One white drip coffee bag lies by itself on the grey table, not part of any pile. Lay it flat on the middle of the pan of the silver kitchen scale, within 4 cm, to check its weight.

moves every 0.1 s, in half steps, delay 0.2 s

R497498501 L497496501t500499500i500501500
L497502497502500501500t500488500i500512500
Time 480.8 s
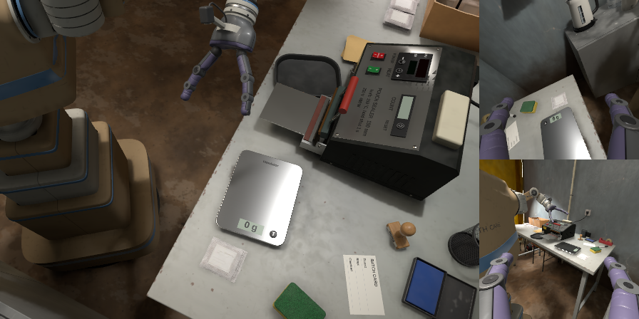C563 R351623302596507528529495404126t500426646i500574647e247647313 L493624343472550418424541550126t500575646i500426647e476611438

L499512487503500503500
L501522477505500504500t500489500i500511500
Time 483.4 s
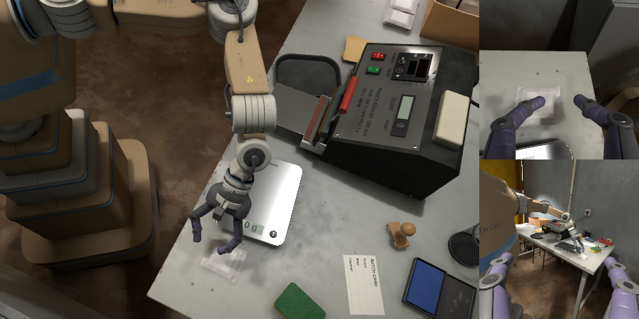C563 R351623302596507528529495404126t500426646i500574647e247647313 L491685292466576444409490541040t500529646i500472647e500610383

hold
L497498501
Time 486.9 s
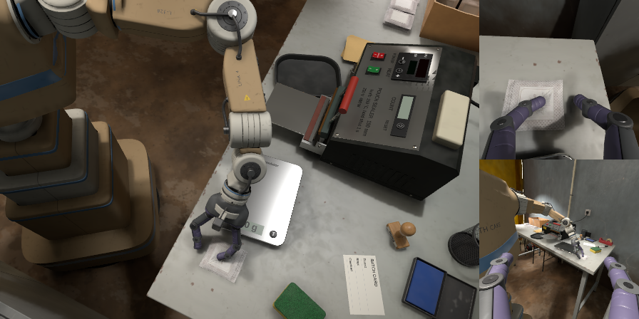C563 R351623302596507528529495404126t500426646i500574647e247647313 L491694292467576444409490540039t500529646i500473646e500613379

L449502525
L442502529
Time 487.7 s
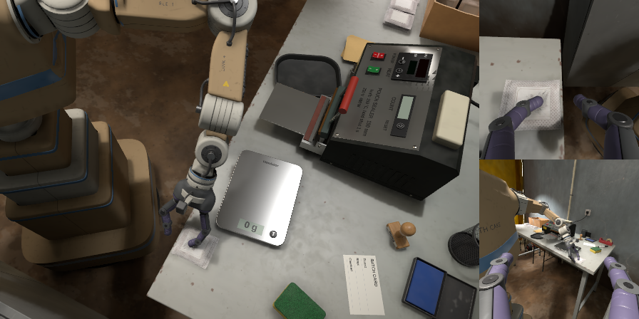C563 R351623302596507528529495404126t500426646i500574647e247647313 L471694300468576444409491540042t500529646i500470647e500611388

L486502508
hold
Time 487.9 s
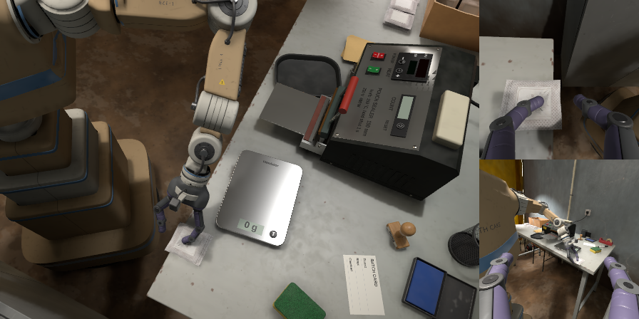C563 R351623302596507528529495404126t500426646i500574647e247647313 L469694301468576444409491540041t500529646i500471647e500611389

Li500504500
Li500503500
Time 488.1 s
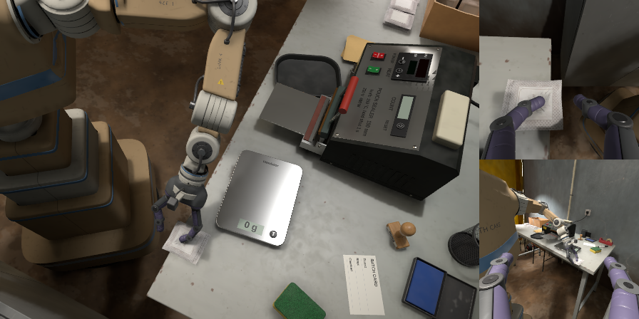C563 R351623302596507528529495404126t500426646i500574647e247647313 L469694302468576444409491540040t500529646i500472646e500611389

hold
hold
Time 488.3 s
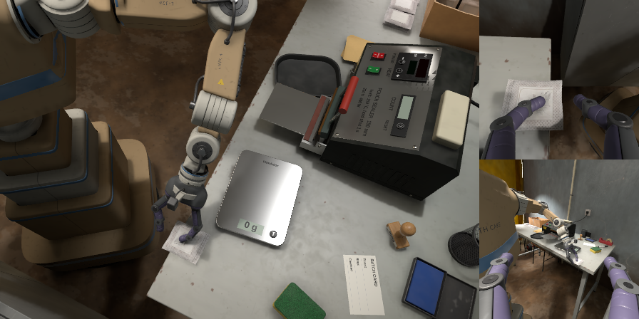C563 R351623302596507528529495404126t500426646i500574647e247647313 L469694302467576444409491540039t500529646i500473646e500611389

L489500506
L481500510500502500500
L486498509498506495500i500502500
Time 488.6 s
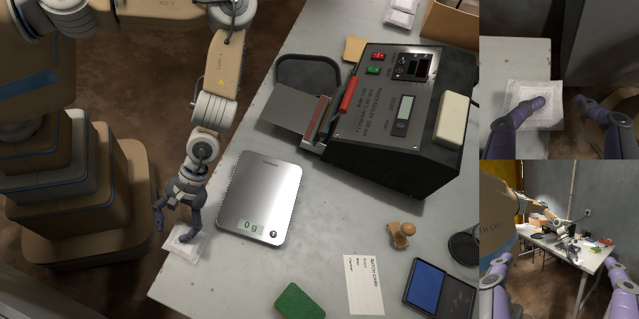C563 R351623302596507528529495404126t500426646i500574647e247647313 L469694302467576444409491540039t500529646i500473646e500611389

L493494506494510487500
L496494505491514479500i500500501
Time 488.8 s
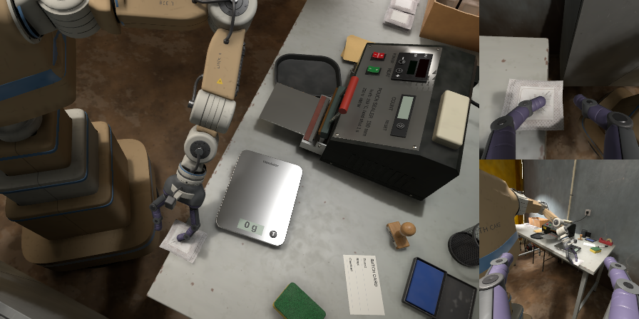C563 R351623302596507528529495404126t500426646i500574647e247647313 L467694303468576444409492541038t500529646i500474646e500611389

L500496504488518476500i500498501
L500500506486518475500i500498500
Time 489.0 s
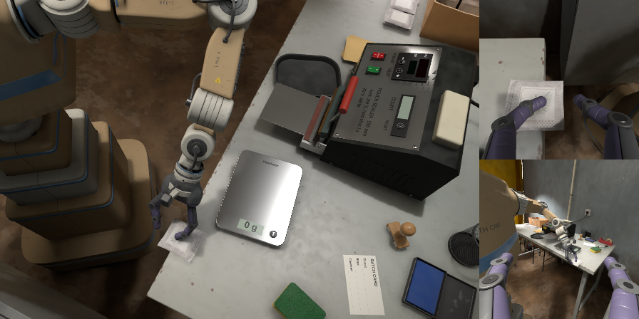C563 R351623302596507528529495404126t500426646i500574647e247647313 L467694303470577444411498545037t500529646i500475646e500611390

L500504506485518473500i500498500
L502504505483518472500
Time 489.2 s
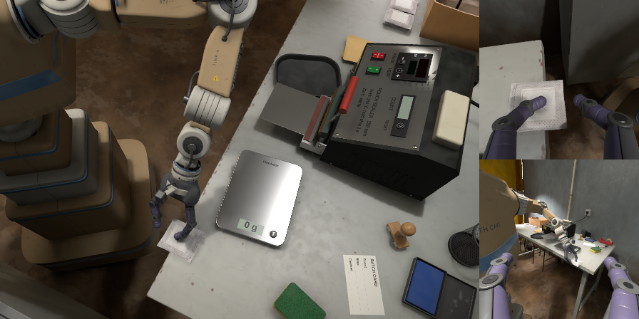C563 R351623302596507528529495404126t500426646i500574647e247647313 L467694304474577441416512553039t500529646i500473647e500611391

L502504505482520474500
L502504505482520476500
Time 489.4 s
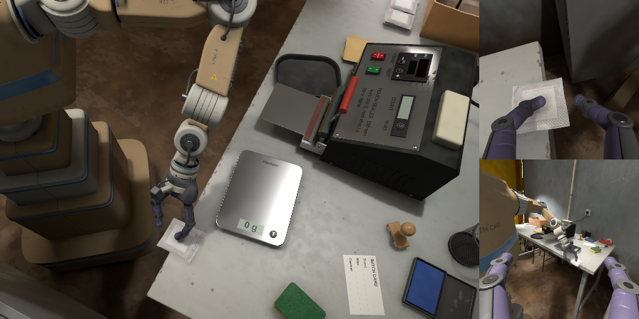C563 R351623302596507528529495404126t500426646i500574647e247647313 L467695304478576438422524557040t500529646i500472647e500611392

L502506505479520477500
L503506503479518477500
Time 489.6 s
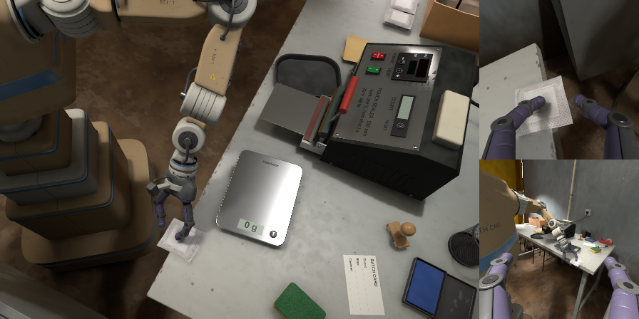C563 R351623302596507528529495404126t500426646i500574647e247647313 L468696304480573435429535561040t500529646i500472647e500611393

L503506503479518477500
L503506503478518479500
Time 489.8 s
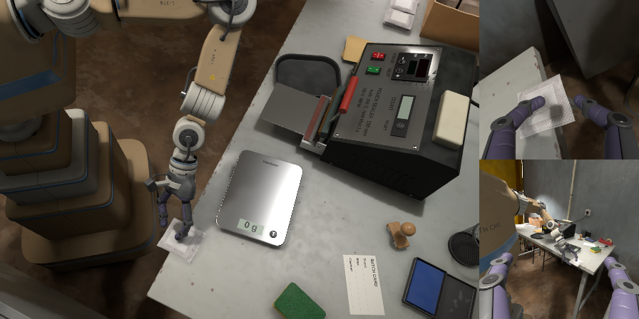C563 R351623302596507528529495404126t500426646i500574647e247647313 L468696305481570432435543563040t500529646i500472647e499612393

L504504501479516481500t500494500i500506500
L504502501481514484500t500488500i500512500
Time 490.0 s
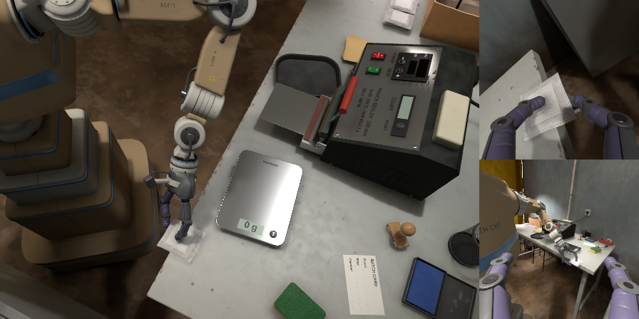C563 R351623302596507528529495404126t500426646i500574647e247647313 L469697305482567428443553563040t500529646i500472647e499613393

L503500499484512487500t500488500i500513500
L500496494t500497499i500505499
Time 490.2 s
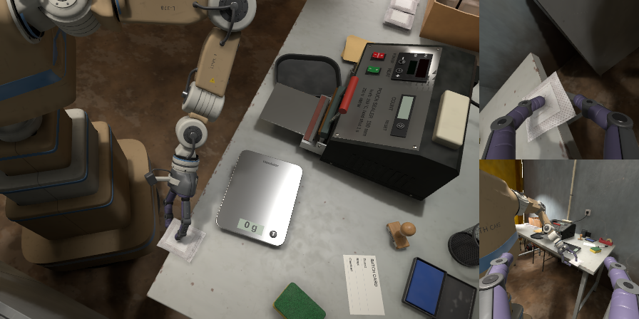C563 R351623302596507528529495404126t500426646i500574647e247647313 L469698304482562424451561562035t500526646i500474647e499613393

L498492493496502499500t500493498i500510497
L499490491t500492497i500511496
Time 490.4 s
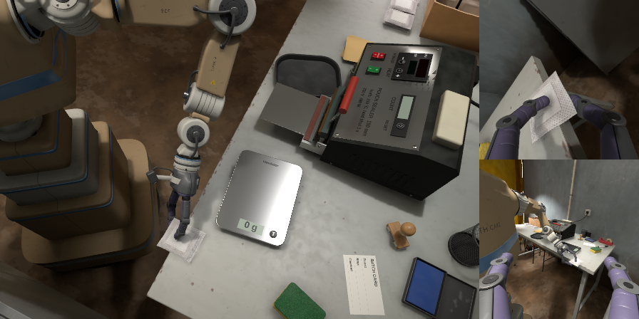C563 R351623302596507528529495404126t500426646i500574647e247647313 L470698304481559422456566561019t500518646i500482647e499614392

L499490491500500500500t500492498
L498492493
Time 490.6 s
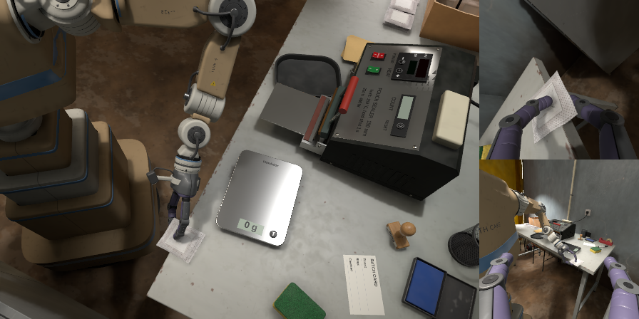C563 R351623302596507528529495404126t500426646i500574647e247647313 L470697303481558421457567560014t500516645i500485646e499614392

L497494497t500498500i500504499
Li500502500
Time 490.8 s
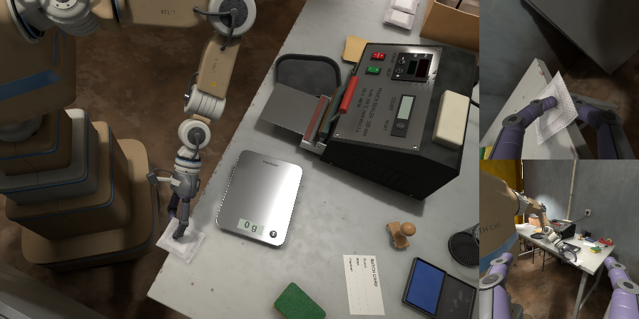C563 R351623302596507528529495404126t500426646i500574647e247647313 L470697302481558421456567560003t500511644i500491644e499614392

L497496501i500501500
Li500502500
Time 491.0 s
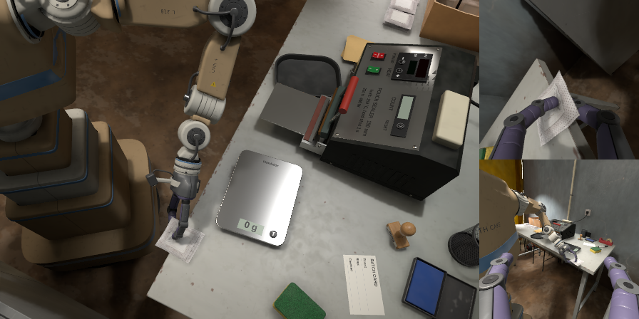C563 R351623302596507528529495404126t500426646i500574647e247647313 L470696301481559421456567560001t500511644i500492644e499614392

Lt500497499i500504499
hold
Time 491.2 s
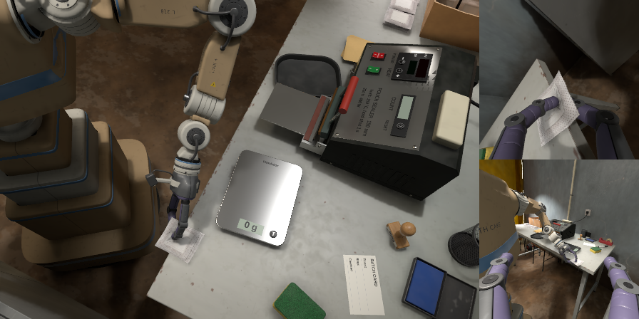C563 R351623302596507528529495404126t500426646i500574647e247647313 L469696301481559421456567560002t500511644i500492644e500614392

Li500504499
hold
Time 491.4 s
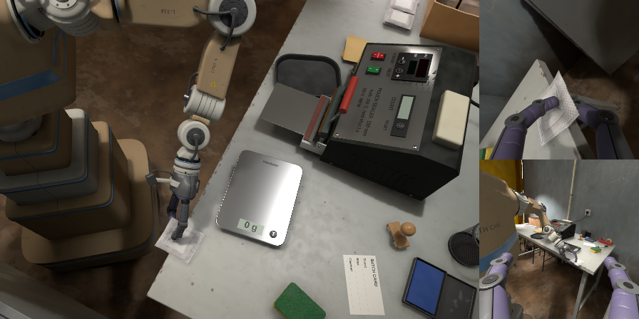C563 R351623302596507528529495404126t500426646i500574647e247647313 L469696301481559421456567560001t500510644i500493644e499614392

Lt500497499
hold
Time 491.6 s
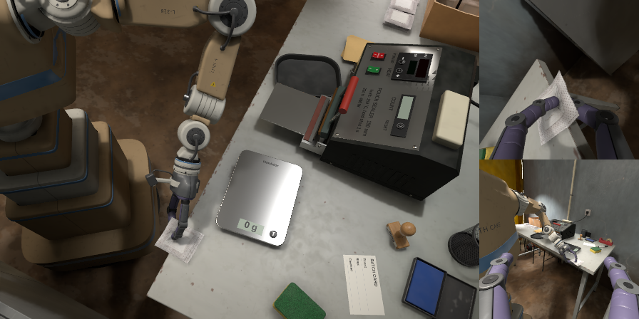C563 R351623302596507528529495404126t500426646i500574647e247647313 L469696301481559421456567560001t500510644i500493644e499614392

Lt500496499i500504498
L499494502
